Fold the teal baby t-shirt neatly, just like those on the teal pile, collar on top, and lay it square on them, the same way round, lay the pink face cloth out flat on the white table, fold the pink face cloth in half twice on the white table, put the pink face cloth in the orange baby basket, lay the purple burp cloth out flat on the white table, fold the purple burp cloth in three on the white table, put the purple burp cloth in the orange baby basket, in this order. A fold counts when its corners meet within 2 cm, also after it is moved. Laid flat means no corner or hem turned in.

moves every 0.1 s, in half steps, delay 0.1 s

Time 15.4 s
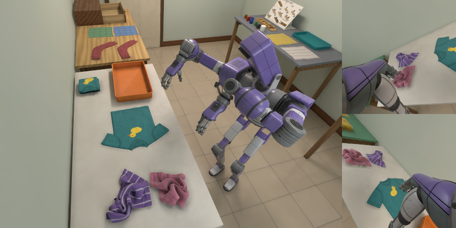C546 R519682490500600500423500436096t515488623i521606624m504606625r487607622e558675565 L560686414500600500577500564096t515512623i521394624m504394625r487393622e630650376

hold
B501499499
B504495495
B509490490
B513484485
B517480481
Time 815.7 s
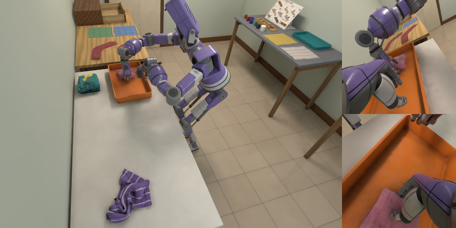C546 R429749601485585551524553419032t515523624i521570625m504570625r488570622e470695654 L466726563496600504565505424030t515476625i521431625m504430626r488430621e520699481

hold
R502498494498500499500
R503496485
R505490477497500498500
R506484476492502497500
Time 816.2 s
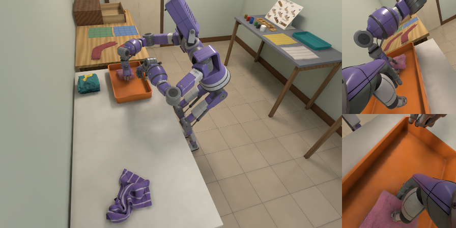C546 R430749599485585550524552418032t515524624i521570625m504570625r488570622e470695654 L466726563496600504565505424030t515476625i521431625m504430626r488430621e520699481

R504470479482504495500
R504460483476508494500
R502460494474512493500
R500466500474516493500
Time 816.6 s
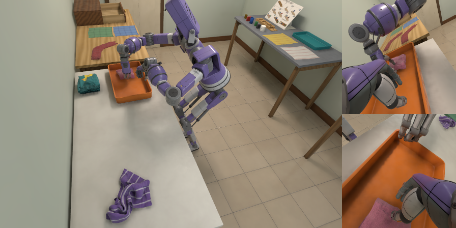C546 R431742595490592539523540411032t515524624i521570625m504570625r488570622e470694654 L466726563496600504565505424030t515476625i521431625m504430626r488430621e520699481

R497474508474520495500
R497480512481524497500
R495482518482526498500
R493484522482528498500
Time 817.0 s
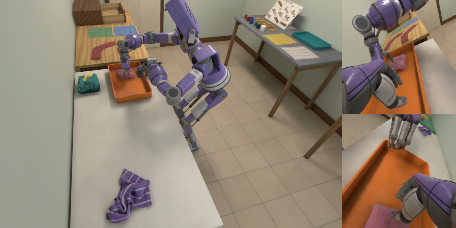C546 R431737596498597524510525404032t515524624i521570625m504570625r488570622e473694661 L466726563496600504565505424030t515476625i521431625m504430626r488430621e520699481

R494488524484530499500
R494490527486532500500e525492545
R494490527487534501500
R494492527489534502500
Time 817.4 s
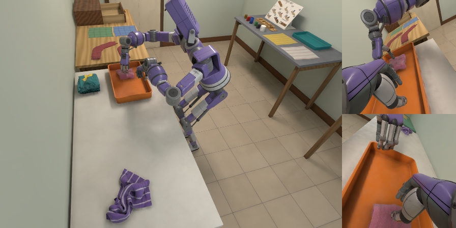C546 R430735600502599513488513402032t515524624i521570625m504570625r488570622e478694670 L466726563496600504565505424030t515476625i521431625m504430626r488430621e520699481

R495496526491532503500
R496500524491532503500
R496500521491532503500
R496502521492530502500
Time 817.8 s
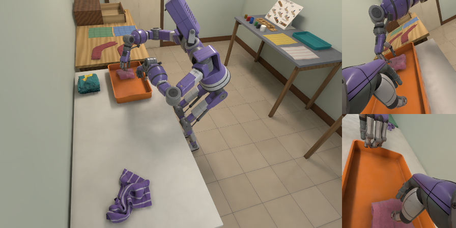C546 R429734605502600505464506407032t515524624i521570625m504570625r488570622e484693678 L466726563496600504565505424030t515476625i521431625m504430626r488430621e520699481

R497502522493530503500
R497504522493530503500
R497506522492532505500
R497508522494532506500
